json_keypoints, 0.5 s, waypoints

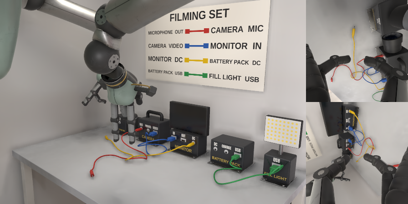R 452 120 220, 61 45 -65, -55 -35 -76, 28, tips 0 -24 145, 23 101 131, 0 22 147, -23 103 129. L 540 503 161, 2 -2 -100, 99 -16 2, 25, tips 0 23 129, 23 -100 132, 0 -20 131, -23 -102 129. Base. Camera 65 -567 395, 53 82 -20, 84 -54 0
{"right": {"points": [378.8, 65.0, 298.1, 465.3, 128.0, 238.7, 439.1, 111.1, 202.1], "thumb": [0.0, -24.0, 144.8], "index": [23.0, 101.0, 130.7], "middle": [0.0, 21.8, 146.8], "ring": [-23.0, 102.5, 129.2]}, "left": {"points": [538.0, 505.4, 281.2, 562.6, 499.7, 161.7, 518.1, 506.9, 160.7], "thumb": [0.0, 22.9, 129.4], "index": [23.0, -99.5, 131.9], "middle": [0.0, -19.9, 130.9], "ring": [-23.0, -102.4, 129.1]}, "base": [0.0, 0.0, 0.000]}

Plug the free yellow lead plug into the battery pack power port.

{"right": {"points": [378.9, 65.4, 298.1, 465.6, 128.5, 239.0, 439.0, 111.4, 201.8], "thumb": [0.0, -24.2, 144.9], "index": [23.0, 102.9, 128.9], "middle": [0.0, 22.4, 146.9], "ring": [-23.0, 103.0, 128.8]}, "left": {"points": [533.7, 526.9, 212.1, 556.2, 521.7, 92.2, 512.7, 532.8, 92.0], "thumb": [0.0, 23.0, 129.1], "index": [23.0, -103.3, 128.3], "middle": [0.0, -20.2, 131.1]}, "base": [0.0, 0.1, 0.000]}
